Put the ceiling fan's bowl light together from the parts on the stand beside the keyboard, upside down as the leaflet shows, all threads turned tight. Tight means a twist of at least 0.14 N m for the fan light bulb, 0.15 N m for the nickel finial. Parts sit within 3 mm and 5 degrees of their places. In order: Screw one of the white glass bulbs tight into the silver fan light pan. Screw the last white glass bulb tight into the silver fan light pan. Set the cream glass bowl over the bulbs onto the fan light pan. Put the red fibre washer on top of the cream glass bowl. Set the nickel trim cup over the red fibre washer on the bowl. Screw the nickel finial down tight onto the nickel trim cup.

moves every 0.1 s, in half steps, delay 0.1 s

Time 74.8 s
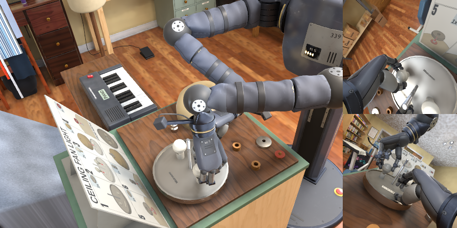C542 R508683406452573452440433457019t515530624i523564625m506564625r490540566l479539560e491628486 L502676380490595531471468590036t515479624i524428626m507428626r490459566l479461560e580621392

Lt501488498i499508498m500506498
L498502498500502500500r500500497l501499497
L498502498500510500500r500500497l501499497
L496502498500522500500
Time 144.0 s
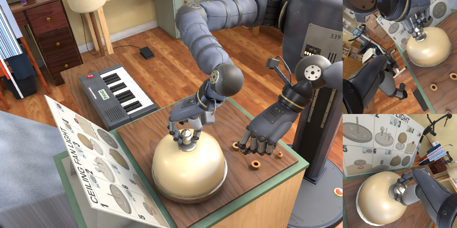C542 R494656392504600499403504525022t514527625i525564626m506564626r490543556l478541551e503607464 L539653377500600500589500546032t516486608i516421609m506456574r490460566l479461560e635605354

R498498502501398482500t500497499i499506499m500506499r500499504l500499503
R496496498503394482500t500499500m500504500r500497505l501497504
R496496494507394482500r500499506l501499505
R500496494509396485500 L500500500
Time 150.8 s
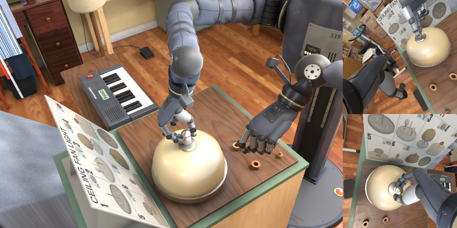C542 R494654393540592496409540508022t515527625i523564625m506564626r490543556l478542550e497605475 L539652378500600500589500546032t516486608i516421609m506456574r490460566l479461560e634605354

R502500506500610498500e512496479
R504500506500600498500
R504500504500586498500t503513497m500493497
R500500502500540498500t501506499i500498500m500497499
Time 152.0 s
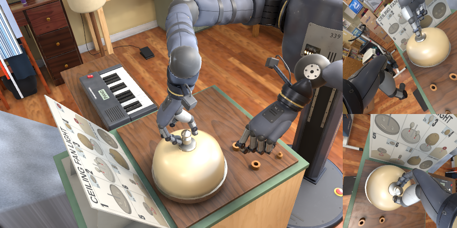C542 R494654393539591513413541472033t515521625i523569625m506570625r490542556l478542551e497606475 L539653378500600500589500546032t516486608i516421609m506456574r490460566l479461560e634605354

R505500492498388500500t500502500r501497505l501498506e496512504
R506500494498390500500r500499506l501499503
R508500497500390500500
R508498499500388500500r500501503l500500502
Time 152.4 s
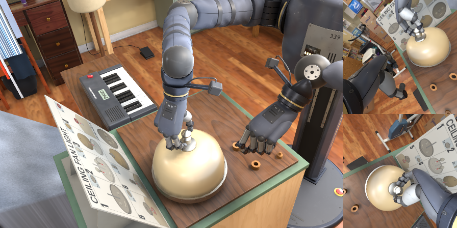C542 R494654392517591537463541417032t515523625i523570625m506570625r490540563l479540556e497610474 L539653378500600500589500546032t516486608i516421609m506456574r490460566l479461560e634606354

R508500499500388500500t500503500i500499500m500499500r500500503l500499504e505512486
R508500501500396500500t500507500i500495500m500495500e505512484
R508500503498408500500e505508488
R506500502498430498500t500501499i500495500m500494500
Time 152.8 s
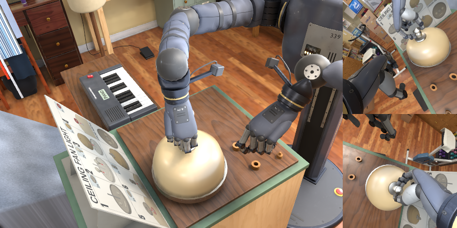C542 R495654392489591539524541412026t515526625i523567626m506567626r490540566l478539559e497612472 L539652378500600500589500546032t516486608i516421609m506456574r490460566l479461560e634605354

R502500502500456500500i500494500m500497500
R500500500t500504499i500499500m500499500
R500500500500508500500t500510498i500498499m500498498r500500499l501500499
R496500500500538500500t501515497i499497498m500496498r500500497l501500497
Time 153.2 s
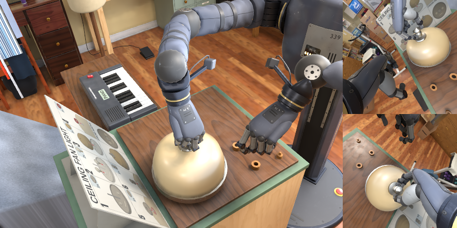C542 R495654392479592535547540421024t515525625i524564626m506565626r490540566l478539559e498613470 L539653377500600500589500546032t516486608i516421609m506456574r490460566l479461560e634606354

R494500500500564500500t501512498m500497499
R494500498502586500500m500495499r500500497l501500497
R492500499502602500500r500500497l501501498e495480516
R492500499500608500500m500495498l501501498
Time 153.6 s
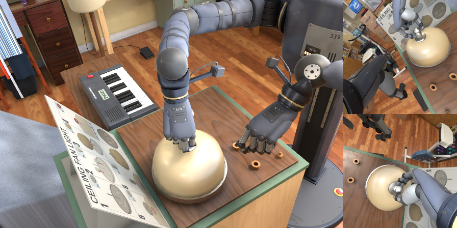C542 R494654392500591541501541409023t515527625i524564625m507566626r490540562l479539556e497612472 L539653378500600500589500546032t516486608i516421609m506456574r490460566l479461560e634606354

R492500503500610500500t501512497r500500497l500500498
R492500503500612500500i500496499m499494498l500500498
R494500504502612500500t502513497r500501497l500500498e504480502
R494500506502612500500i499495499l500501498
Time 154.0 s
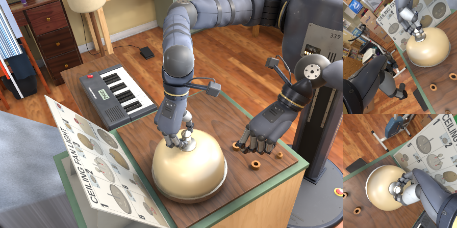C542 R494654393533591524428541445023t515527625i524564625m506565625r490540559l479540553e496607476 L539652378500600500589500546032t516486608i516421609m506456574r490460566l479461560e634605354

R495500508502612500500t502514497m500494498r500501498
R497500508502612500500t502514496r500501498l500501499
R499500508502612500500l500501499e511488485
R499500508502612500500r499501499e513488481
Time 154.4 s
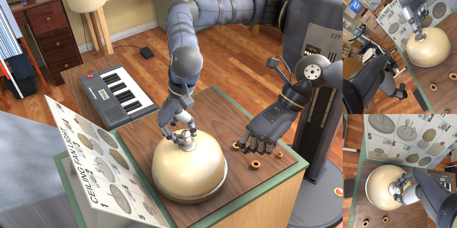C542 R494654393540591492410541517022t515527625i524564625m506565625r490542556l478541551e498605474 L539653378500600500589500546032t516486608i516421609m506456574r490460566l479461560e634605354

R501500508500612498500e511492481
R504500506500602498500
R504500504500586498500t502513497r500501500
R500500502502538498500t501506499i500498500m500497499
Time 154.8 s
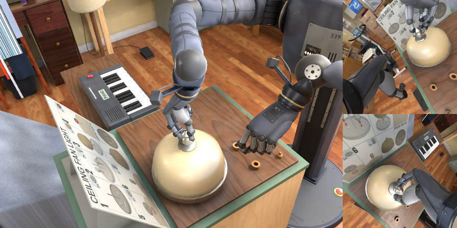C542 R494654393526591469441541569022t515527625i523564625m506565625r490542556l478541551e499604471 L539652377500600500589500546032t516486608i516421609m506456574r490460566l479461560e634605354

R496500500500476498500t500499500i500501500m500501500r500499500
R494500498500430498500t500498500i500502500m500502500r500499500
R494500496500402498500t500497500i500503500m500503500e491500517
R496500494500390500500t500497500i500504500m500504500
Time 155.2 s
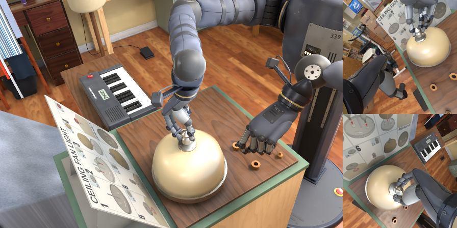C542 R494654393536591480421541546028t515524625i524566625m506567625r490542556l478541551e499605472 L539653378500600500589500546032t516486608i516421609m506456574r490460566l479461560e634605354

R499500492498390500500
R503500492498390500500m500502500e491504515
R503500492500388500500i500501500r500499502l500499501e493506512
R505498490500388500500t500501500i500501500r500498503l501497503e496510506
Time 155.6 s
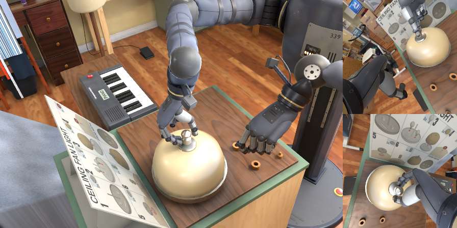C542 R494654393539591513413541472032t515522625i524569625m506570625r490541557l478541551e497606475 L539653378500600500589500546032t516486608i516421609m506456574r490460566l479461560e634605354

R507500492500388500500i500501500r500499506l501498505e496514502
R506500494498388500500e496516500
R506500496498388500500r500500503l500500502
R508500499498390500500t500501499r500500502l500500502
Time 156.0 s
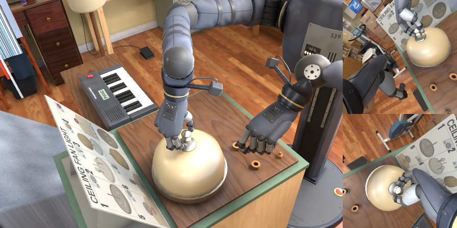C542 R494654392517591537463541416032t515523625i524569625m506570625r490540562l479539556e497610474 L539653378500600500589500546032t516486608i516421609m506456574r490460566l479461560e634605354

R508500501500390500500t500503499m500499500r500500504l500500504e505512486
R508500501500396500500t500506500i500495500m500495500e507508484
R506498502500406500500t500504500e507510484
R506500502500430500500t500499500i500495500m500495500
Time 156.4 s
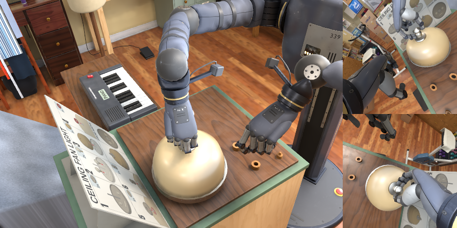C542 R495654392486591538532541414026t515526625i524566625m506566626r490540566l478539560e498612471 L539652378500600500589500546032t516486608i516421609m506456574r490460566l479461560e634605354

R504500500500456500500i500499500m500495500
R500500500500478500500t500506499i500499500m500498499r500500499
R500500502500492500500t500512498i500497499m500498498r500500498l500500498
Rr500500497l501500497
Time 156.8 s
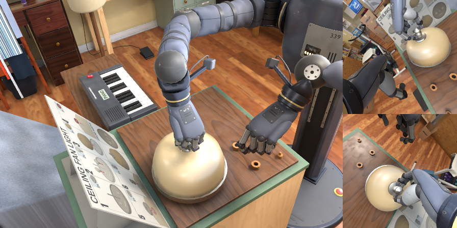C542 R495654392478591534549540423024t516526625i524565625m506565625r490540565l478539559e498613470 L539653377500600500589500546032t516486608i516421609m506456574r490460566l479461560e634605354

Ri499497499m500497499r500500497
Rm500496499r500500497l501501497
R500500498500506500500t500508498r500500497
R500500498500516500500r500500497l500500498
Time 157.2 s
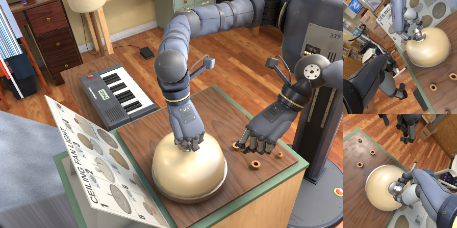C542 R495654392479592534548540422023t515527625i523565625m506566625r490540562l479540556e498613470 L539653378500600500589500546032t516486608i516421609m506456574r490460566l479461560e634605354

R498500498500538500500t501509498i500497499m500496498r500500497l500500498
R494500498502564500500t502511497i500496499m500495498l500500498
R494500498502586500500r500501497l500501498e495486514
R494500498500600502500l500501498
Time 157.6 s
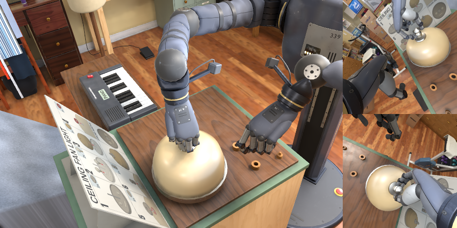C542 R494654392493591540518541411023t515527624i524564625m506566625r490540559l479540553e497613471 L539653378500600500589500546032t516486608i516421609m506456574r490460566l479461560e634605354

R492500501500608502500i499497499e495480518
R492500503500612500500e497480514
R492500503500612500500t501512497i499496499r500501499l500501499e499482508
R494500506500612500500e502484502
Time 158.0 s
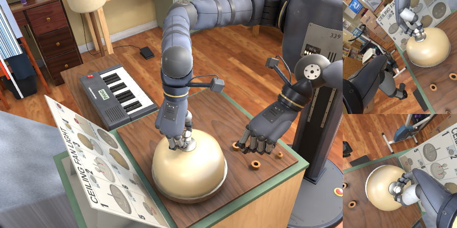C542 R494654393527591530440541431023t515527624i524564625m506565625r490541557l478541552e496608475 L539652378500600500589500546032t516486608i516421609m506456574r490460566l479461560e634605354

R494500506502612500500m500494498r499501499
R495500508502612498500r499502499
R497500508502612500500e509486489
R499500508502612500500e511486485
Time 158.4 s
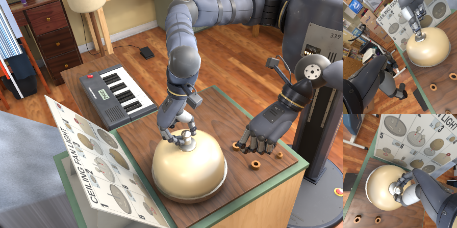C542 R494655393541591504410541488023t515527624i524564625m506565625r490543556l478542551e497607475 L539653378500600500589500546032t516486608i516421609m506456574r490460566l479461560e634605354

R499500508500612500500e511492481
R501500508500612498500e511494481
R504500506502602498500
R504500504502586498500t503512497i499497499m500495498
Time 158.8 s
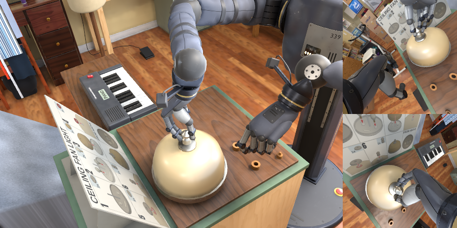C542 R494655393528591471436541565023t514527624i524564625m506565625r490543556l478542551e500604471 L539652377500600500589500546032t516486608i516421609m506456574r490460566l479461560e634605354

R500500502500538498500t501506499i500499500m500497499
R496500500500476498500t500499500i500501500m500501500
R494500498500428498500t500498500i500501500m500502500
R494500496500402498500t500497500i500503500m500503500e491500517
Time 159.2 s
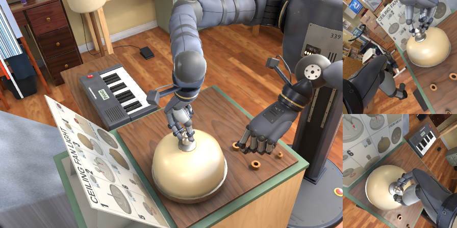C542 R494655393531591473431541560026t515525624i524564625m506566625r490543556l478542551e499605471 L539653377500600500589500546032t516486608i516421609m506456574r490460566l479461560e634605354

R496500494498392500500m500503500
R499498492498390500500
R501500492500388500500e491508515
R503500492500388500500e493504512
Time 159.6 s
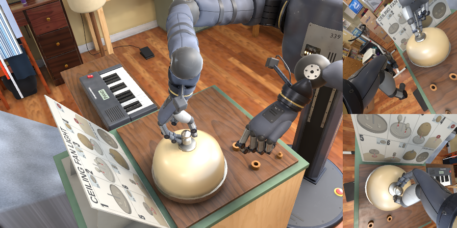C542 R494654393541591500409541500030t515523624i524567625m506569625r490543556l478542551e498606474 L539652378500600500589500546032t516486608i516421609m506456574r490460566l479461560e634605354

R505500492498388500500t500501500i500502500r500499502l500499501e493508510
R507500492498388500500e496512504
R506500494500388500500r500500503l500500502
R508500497500388500500r500500502l501500501
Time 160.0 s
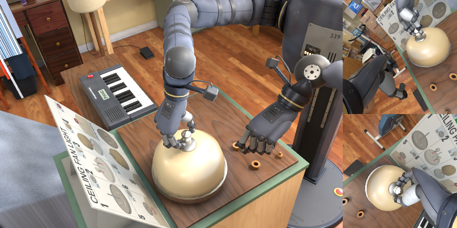C542 R494655392524591533447541426031t515523624i524569625m506569625r490542558l478541552e497608475 L539653378500600500589500546032t516486608i516421609m506456574r490460566l479461560e634606354

R508500499498390500500l501500502
R508500501498390500500t500501500r500498504l501499504e503512490
R508500501500396500500t500505500i500496500m500496500r500498507l501498507
R506498502500408500500t500505500
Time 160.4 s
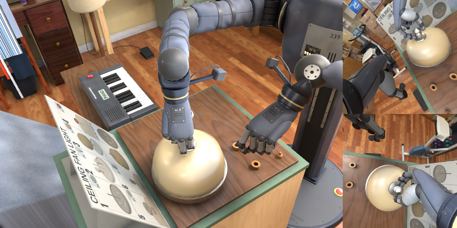C542 R495655392493591540517541410029t515525624i524568625m506568625r490541563l479540557e497612472 L539653378500600500589500546032t516486608i516421609m506456574r490460566l479461560e634605354

R504500502500430500500t500501500i500496500m500496500l500499503
R502500500500454500500i500496500m500496500
R500500500500484500500t499505499i500499500m500499500
R500500502500508500500t500511498i499498499m500499499r500500498l501501498
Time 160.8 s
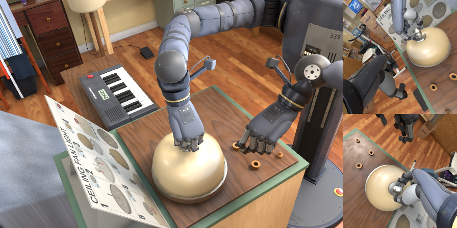C542 R495654392479591535548540422025t515525625i524565625m506564625r490540566l478539560e498613470 L539653377500600500589500546032t516486608i516421609m506456574r490460566l479461560e634605354

R498500502500536500500t500513497i499497499m500498499r500500497
R496500500500564500500t501512497l501500497e493490514
R494500498500586500500i499495499m500495498r500500497l501500497
R492500497500602500500t503511498r500500497e495482518
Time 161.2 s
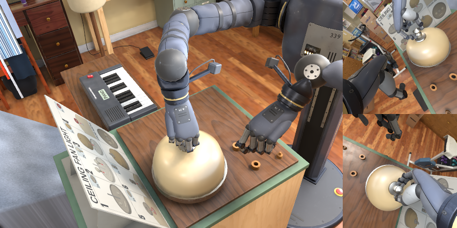C542 R494654393492591540519540410023t514528624i524566625m506566625r490540563l479539557e497613472 L539652378500600500589500546032t516486608i516421609m506456574r490460566l479461560e634605354

R492500499502610500500l500500498e499478514
R492500501502612500500t503512497r500500497l500500498
R494500504500612500500i499494499m500495499l500500498
R494500504500612500500r500501497l500501498
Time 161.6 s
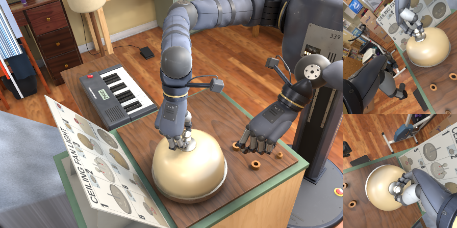C542 R494655393527591530440541431023t514527624i524565625m506565625r490540559l479540554e496608476 L539652378500600500589500546032t516486608i516421609m506456574r490460566l479461560e634606354

R496500506502612500500t503513497l500501498e506480496
R498500506502612500500
R498500506502612500500r500501498l500501499
R500500506502610500500
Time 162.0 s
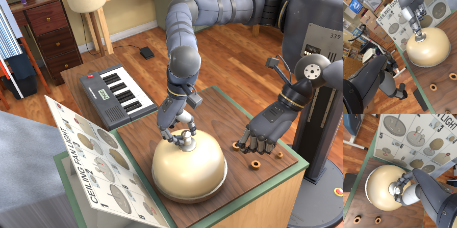C542 R494655393541591500409541498023t514527625i524565626m506564625r490541557l478541552e497605475 L539652378500600500589500546032t516486608i516421609m506456574r490460566l479461560e634605354

R502500506502612498500e511494481
R502500506500612498500t504513496i499495498r500502499l500501499
R504500504500602498500
R504500504502586498500t504513497m500496498e511498483
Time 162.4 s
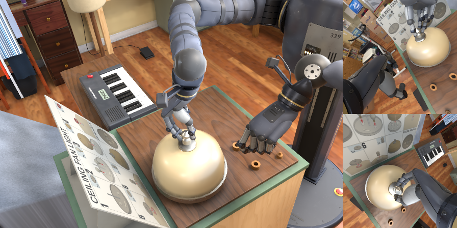C542 R494655393528591471436541565023t514527624i524565625m506564625r490543556l478542551e499605471 L539652378500600500589500546032t516486608i516421609m506456574r490460566l479461560e634605354

R500500502502538498500t502506499i500498499m500498499r500499500
R496500498500476500500t499500500i500500501m500501500l500499501
R492500495498430498500t499498500i500501500m500502500
R492500493500402498500t499497500i500502500m500503500
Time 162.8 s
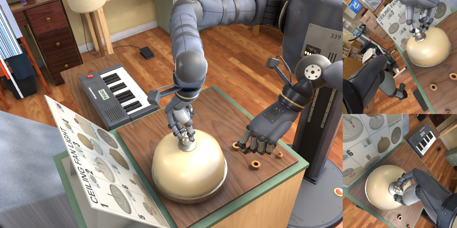C542 R494655393528591471437540566025t515526625i524566626m506565625r490542556l478542551e500604470 L539653378500600500589500546032t516486608i516421609m506456574r490460566l479461560e634605354

R494500494500390500500t500496500i500504500m500504500e491498517
R499500492500388500500
R503498492500388500500t500498500
R503500492498388500500t500501500i500501500r500499502l501500501
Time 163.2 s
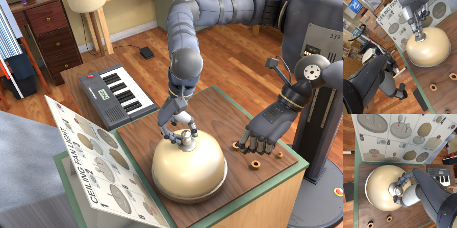C542 R494655393541591505409541490033t514521625i524569626m506569625r490542556l478541551e498606474 L539653378500600500589500546032t516486608i516421609m506456574r490460566l479461560e634606354

R502500494498390500500r500497503l500500503e491510509
R504500494500390500500r500499506l501499504
R506500494500388500500t501501500r500499504l500499502
R508502495500388500500r500500503l501498503e500514494
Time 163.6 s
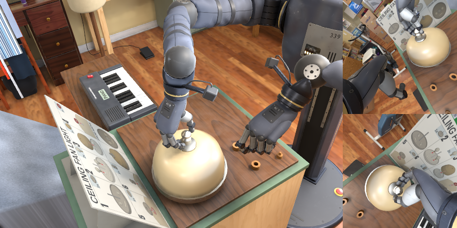C542 R494655392524591533446541426032t514523625i524570626m506570625r490540561l478540555e496609475 L539653378500600500589500546032t516486608i516421609m506456574r490460566l479461560e634605354

R508500497498388500500r500500502l501499504e503508492
R510500501498388500500t500502500i500499500r500500504
R508498503500396500500t500506500i500494500m500496501
R506498502500408500500l500500501
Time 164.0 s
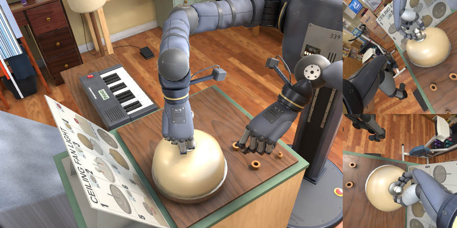C542 R495655392493591540517541410029t515525625i524568626m506569625r490540565l479539559e497612472 L539653378500600500589500546032t516486608i516421609m506456574r490460566l479461560e634606354

R506500502500430500500t500506500i500494500m500495500
R504500500500456500500t500500499m500494500
R500500500500478500500i500499499m500497499
R500500500500492500500t500507498i499497499
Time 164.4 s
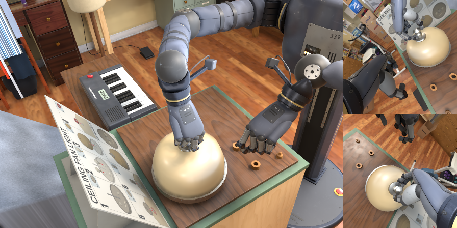C542 R495655392479592534548540422024t516525625i524564626m506564626r490540566l479539559e498613470 L539653378500600500589500546032t516486608i516421609m506456574r490460566l479461560e634605354

R500500502t500513497i499495498m500497498r500501498l500500498
Rt500512498i499495499m500498499r500500497l501500497
Rm500497499
R500500500r500500497l501501497
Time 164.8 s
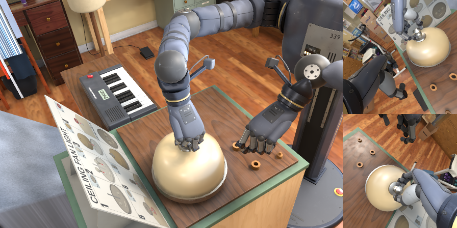C542 R495655392478592534549540423023t516527624i524565626m506565625r490540563l479539557e498614470 L539653378500600500589500546032t516486608i516421609m506456574r490460566l479461560e634606354

R500500500502502500500r500500497
R500500500502510500500i499494499l500500498
R498500500500526500500r500500497l500500498e497490508
R496500498500552500500
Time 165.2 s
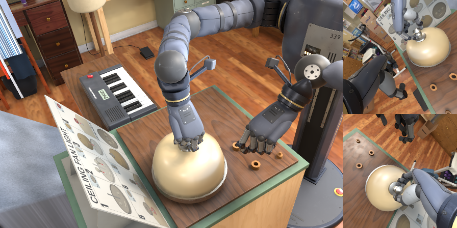C542 R495655392482592536542540419023t514527625i524564626m506565626r491540560l479540554e498613470 L539653378500600500589500546032t516486608i516421609m506456574r490460566l479461560e634605354

R494500498500576500500m500496498r499501498l500501498
R492502499500594500500m500495498r499501498l500501498
R492502499502604500500t502511497e495486516
R492500501502610500500i499495498r500501499l500501499e497480514
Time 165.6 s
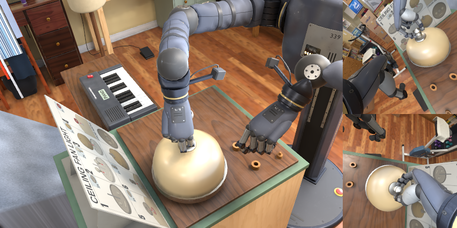C542 R494655392509591540483541410023t514527624i524564626m506565625r490541557l479541552e497611474 L539652378500600500589500546032t516486608i516421609m506456574r490460566l479461560e634605354

R492500503502612502500l500501499e499482512
R492500505500612500500e502480506
R493500508500612500500t503512498r500502499
R495500508502612500500
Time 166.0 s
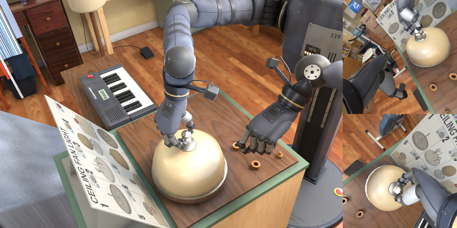C542 R494655393535591520422541452022t515527624i524564625m506564625r490542556l478542551e496607476 L539653378500600500589500546032t516486608i516421609m506456574r490460566l479461560e634606354

R497500508502612500500t502513497
R497500508502612500500i499494499e509490487
R499500508502612500500t502514496m500495498e511488483
R501500508500612498500e511492481
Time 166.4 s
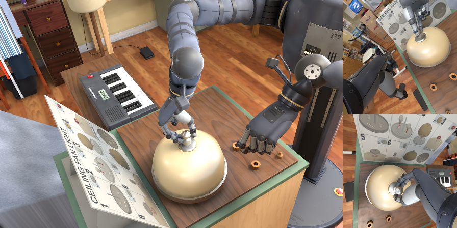C542 R494655393539591488413541527022t515527625i524564626m506564625r490543556l478542551e498605473 L539652378500600500589500546032t516486608i516421609m506456574r490460566l479461560e634605354

R504500506500608498500e511498481
R504500504500594498500t503514497i499494498
R502500502500566498500t502510498i499496499m500497499
R498500500500506500500t501503500i500499500m500499500
